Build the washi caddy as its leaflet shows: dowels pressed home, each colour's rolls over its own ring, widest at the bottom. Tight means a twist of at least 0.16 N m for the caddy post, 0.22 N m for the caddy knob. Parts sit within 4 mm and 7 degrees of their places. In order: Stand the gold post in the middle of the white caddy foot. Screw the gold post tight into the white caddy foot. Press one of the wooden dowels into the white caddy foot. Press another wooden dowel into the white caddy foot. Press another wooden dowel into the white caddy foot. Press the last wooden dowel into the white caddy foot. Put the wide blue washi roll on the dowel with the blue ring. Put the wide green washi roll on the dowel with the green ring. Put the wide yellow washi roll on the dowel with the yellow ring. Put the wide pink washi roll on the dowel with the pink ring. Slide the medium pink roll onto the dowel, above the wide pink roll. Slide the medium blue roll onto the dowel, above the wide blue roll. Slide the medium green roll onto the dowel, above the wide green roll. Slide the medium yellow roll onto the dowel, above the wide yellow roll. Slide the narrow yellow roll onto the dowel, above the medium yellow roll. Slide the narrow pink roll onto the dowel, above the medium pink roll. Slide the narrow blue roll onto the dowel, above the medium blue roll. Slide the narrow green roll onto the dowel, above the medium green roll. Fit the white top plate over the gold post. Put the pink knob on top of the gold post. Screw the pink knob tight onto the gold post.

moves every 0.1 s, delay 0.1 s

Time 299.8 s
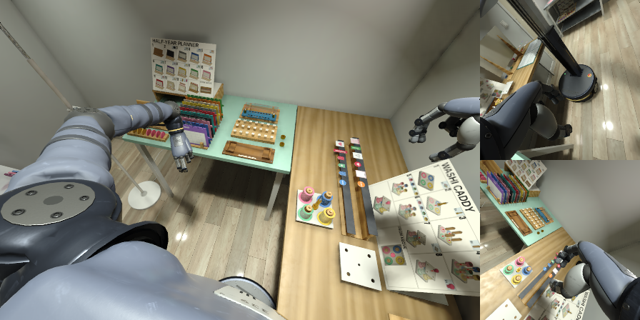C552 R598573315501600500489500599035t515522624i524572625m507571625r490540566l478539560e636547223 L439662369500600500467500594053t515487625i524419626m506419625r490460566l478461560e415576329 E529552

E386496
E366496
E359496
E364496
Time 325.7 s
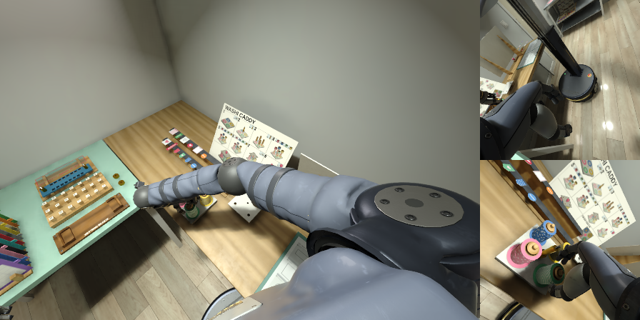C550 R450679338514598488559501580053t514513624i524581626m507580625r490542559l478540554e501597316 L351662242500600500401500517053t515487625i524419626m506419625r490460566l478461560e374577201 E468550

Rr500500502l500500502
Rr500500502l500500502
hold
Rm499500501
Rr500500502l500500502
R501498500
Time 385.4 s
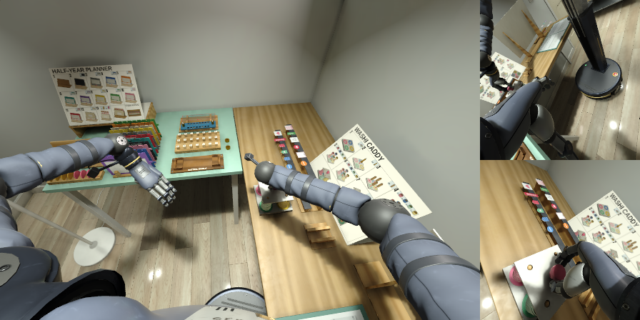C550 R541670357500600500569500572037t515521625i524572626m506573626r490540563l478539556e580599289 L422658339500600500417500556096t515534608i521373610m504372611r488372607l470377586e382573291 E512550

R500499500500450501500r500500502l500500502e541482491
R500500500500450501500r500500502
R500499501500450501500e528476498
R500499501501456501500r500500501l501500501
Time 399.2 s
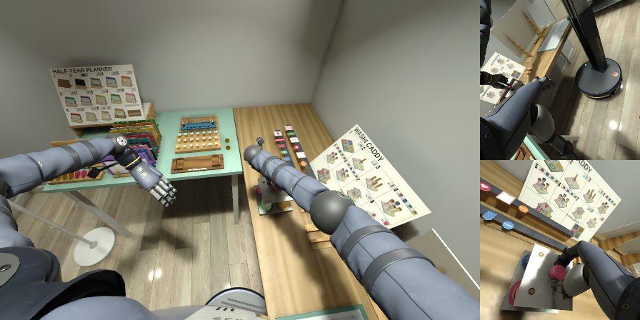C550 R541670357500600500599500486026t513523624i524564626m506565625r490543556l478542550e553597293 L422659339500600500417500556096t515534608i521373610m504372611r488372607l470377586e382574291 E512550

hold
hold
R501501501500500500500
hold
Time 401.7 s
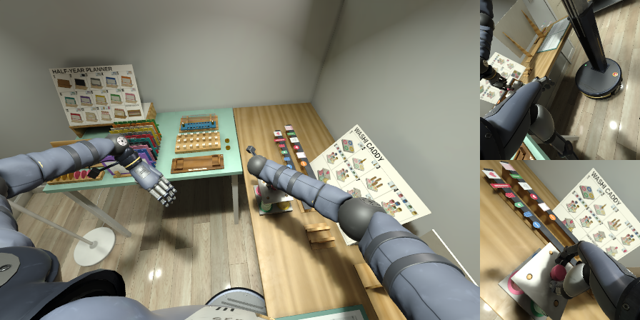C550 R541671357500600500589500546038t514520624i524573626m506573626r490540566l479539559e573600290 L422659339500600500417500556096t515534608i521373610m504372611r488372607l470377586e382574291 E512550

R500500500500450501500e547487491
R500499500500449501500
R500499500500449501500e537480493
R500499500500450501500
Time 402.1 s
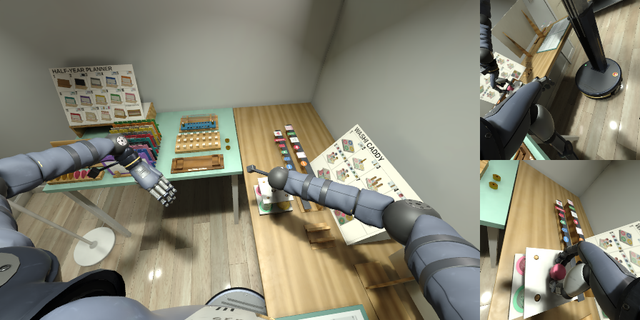C550 R541671357500600499522501597038t514520624i524573626m506573626r490540566l479539560e597593286 L422658339500600500417500556096t515534608i521373610m504372611r488372607l470377586e382573291 E512550

R500499501501455501500e521475501
R500499502501462502500
R500499502500467502500
R500498502500471501500
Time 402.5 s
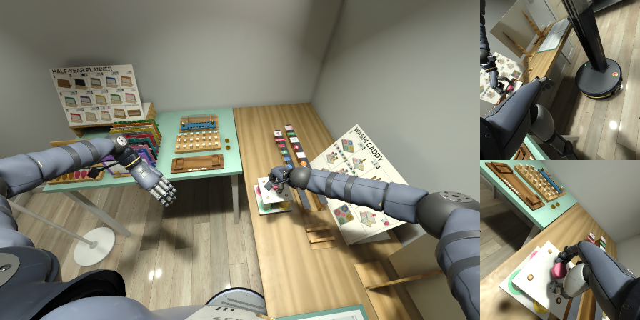C550 R540671356500600499465501594038t514520624i524573626m506573626r490540566l479539560e602585286 L422658339500600500417500556096t515534608i521373610m504372611r488372607l470377586e382574291 E512550

R501497503500478501500e494478513
R501498503500483500500e496492505
R500499502501483500500
R500499501501483500500e501517493
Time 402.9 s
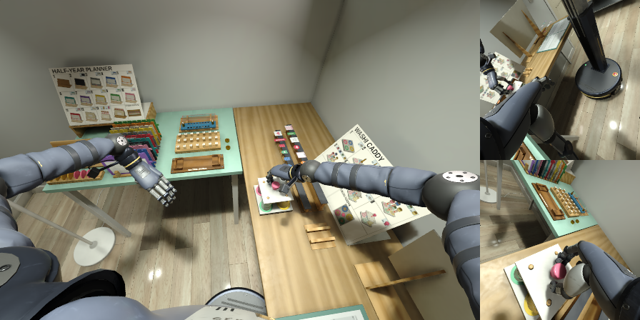C550 R541671356500600499434501575038t514520624i524573626m506573626r490540566l479539560e601577291 L422658339500600500417500556096t515534608i521373610m504372611r488372607l470377586e382573291 E512550

R501499500500483500500
R501500500500478500500e496529489
R500500501500471500500e486533491
R500501499500467500500i500499500m501499500e477528498
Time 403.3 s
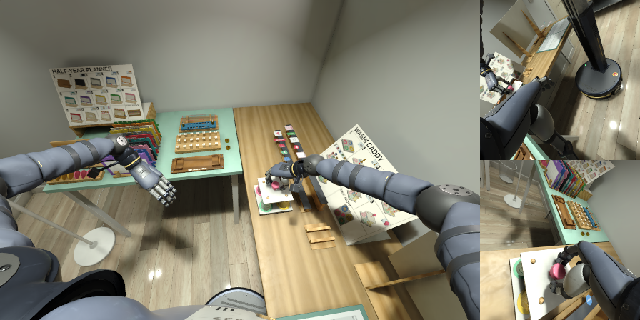C550 R541670357500600500416500554038t514520624i524573626m506573626r490540566l479539560e600586287 L422658339500600500417500556096t515534608i521373610m504372611r488372607l470377586e382574291 E512550

R500500499500465500500t501503500i500497500m500498500
R500500500500464500500t501508499i500495499m500496499r500500498l500500499
R500500501500464500500t500501500i500499500m500499500r499500500l500499500
R499500500500475500500t500499500i500501500r500500501
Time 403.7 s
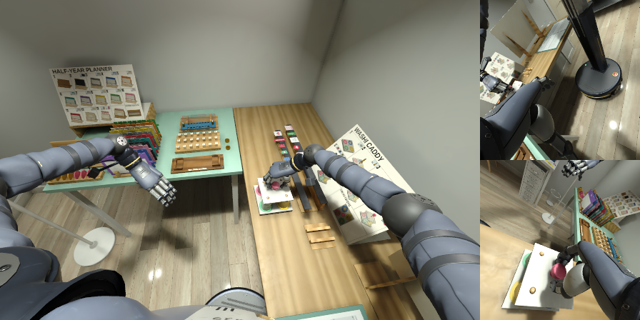C550 R541671357500600499400500505033t515523624i524570626m506571625r490540566l479539559e588593290 L422659339500600500417500556096t515534608i521373610m504372611r488372607l470377586e382574291 E512550

Ri500502500r500500501l500500501
R501499499i500501500
Rt500499500i500497500m500497500
Ri500495500m500495500
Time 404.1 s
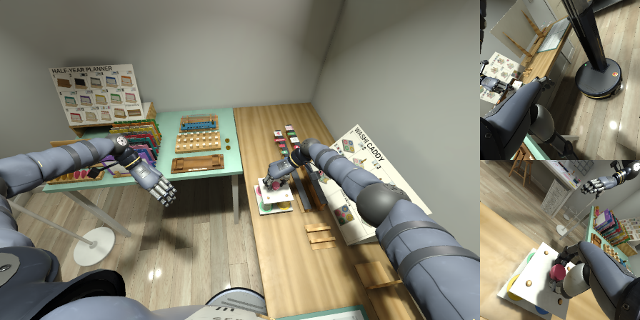C550 R541670356500600499401500483035t515522624i524571625m506571625r490540566l479539560e578592294 L422659339500600500417500556096t515534608i521373610m504372611r488372607l470377586e383574291 E512550

Ri500494500m500495500
Ri500494500m500499500
Rt500504500i500498499m500498499
Rt501511498i499496498m500495498r500501498l500500498
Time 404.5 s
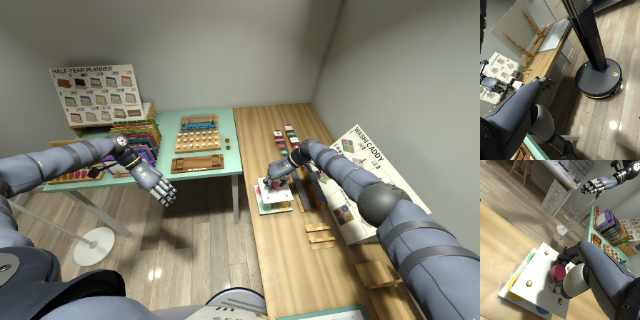C550 R541670356500600499401500483031t515521624i524566626m506568626r490540566l479539560e578592294 L422659339500600500417500556096t515534608i521373610m504372611r488372607l470377586e383574291 E512550

Rt501517496i499493497m500492497r500500497l501500497
Rt501513497i499493498m500493497
Rt501513497i499491498m499491497r500500497l501501497
Rt501514497i498490498m499490497r500500497
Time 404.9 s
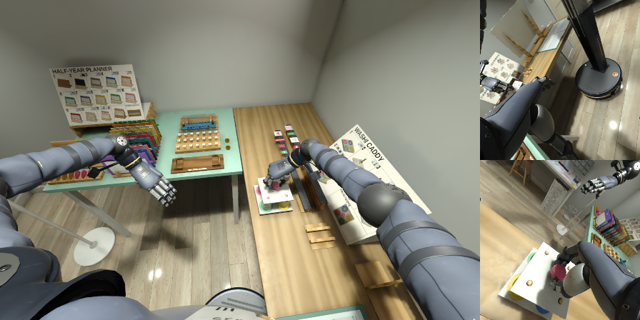C550 R541670356500600499401500483027t515525624i524566625m507568625r490540563l479539557e578592294 L422659339500600500417500556096t515534608i521373610m504372611r488372607l470377586e382574291 E512550

Rt501511498i498492499m499492498l500500498
Rr500500497l500500498
Rt501514497i499492498m500492497l500500498
R501501501500512500500t502517496i499491497m500491497r500501497l500501498
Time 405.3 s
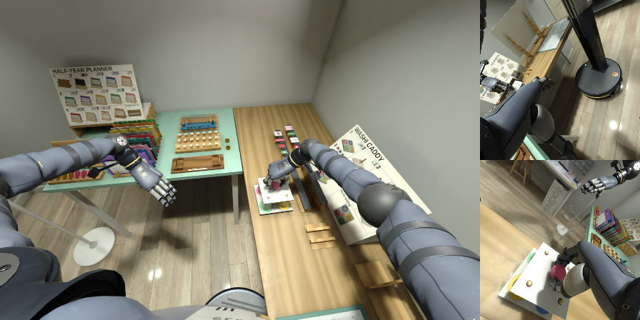C550 R541670356500600499401500483027t515524624i523566626m506567625r490540561l479540555e578592294 L422659339500600500417500556096t515534608i521373610m504372611r488372607l470377586e383574291 E512550

R501501501500527500500t502518495i499490496m500490496l500501498
R502501501500535500500r500501498l500501498e545503479
R502501501501536500500t501518495i498490497
R502500501501535500500r499501499l500501499
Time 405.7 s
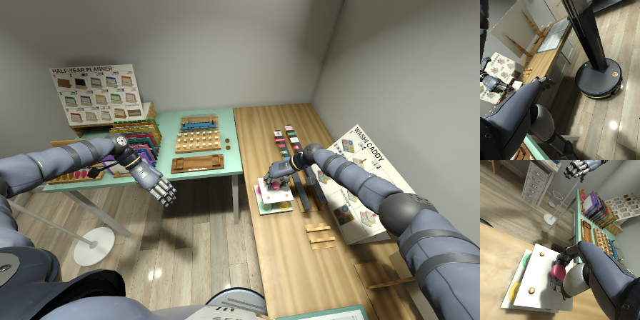C550 R541670357500600499401500516026t515525624i524566625m506567625r490541558l478541552e591593289 L422659339500600500417500556096t515534608i521373610m504372611r488372607l470377586e383574291 E512550

R501501500500534500500
R501501500500531500500
R502500500500528500500r500501499
R502501500500526500500e507498496
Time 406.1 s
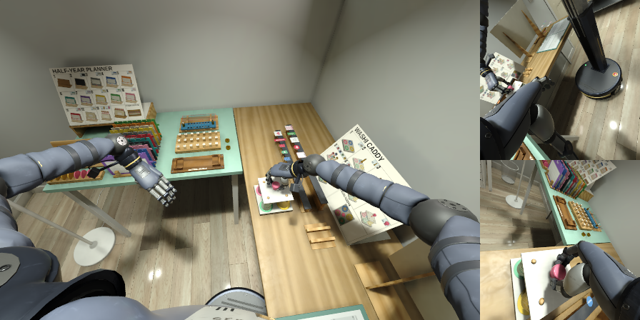C550 R541670357500600499424501565026t515525624i524566625m506567625r490542557l478542551e603589284 L422658339500600500417500556096t515534608i521373610m504372611r488372607l470377586e383574291 E512550

R501501500500527500500
R501501500500530500500
R501501500500533500500
R501501500500537500500
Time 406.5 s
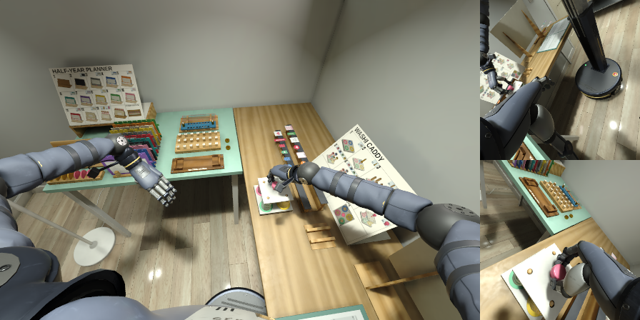C550 R541670357500600499458501591026t515525624i524566625m506567625r490542556l478542551e603595280 L422659339500600500417500556096t515534608i521373610m504372611r488372607l470377586e383574291 E512550

R501501500500544499500
R502501500500549499500e471524499
R502501500500551499500
R502501500500551499500t500517496
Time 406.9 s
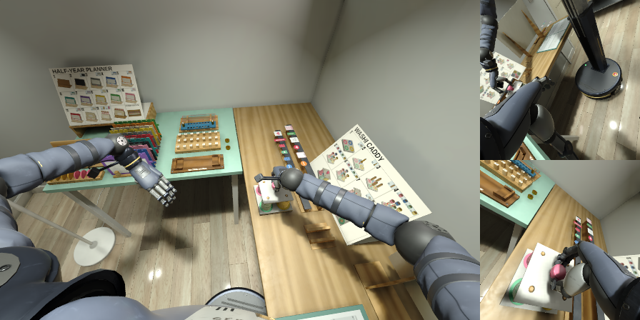C550 R541671357499600499514501599026t516525624i524566625m506567625r490542556l478542551e595603278 L422659339500600500417500556096t515534608i521373610m504372611r488372607l470377586e382574291 E512550

R501500500500551499500t499515496i499491498m500492497r500501499e453510512
R501500500499551499500t499513497i499493498m500493498
R501501500499551499500m500494498
R501501499499549499500i499495498e452485520
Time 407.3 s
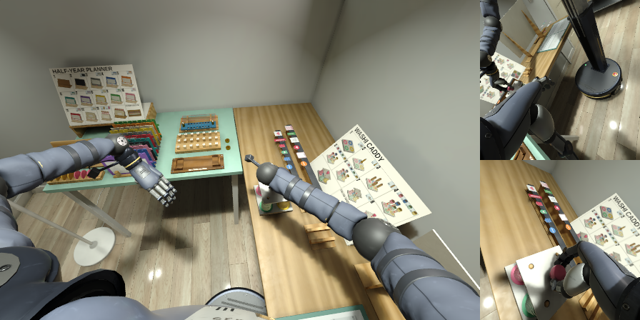C550 R541671357499600500579501561027t514524624i524565625m506566625r490543556l478542551e576609283 L422659339500600500417500556096t515534608i521373610m504372611r488372607l470377586e383574291 E512550

R501501498500544499500t501516497i499495499e460474525
R501501499500540499500t501516496i499493498m500493497e459470523
R501500499500529500500t501507499i499497500m500496499
R501500499500513500500t500499500i500499500m500499500e484487507
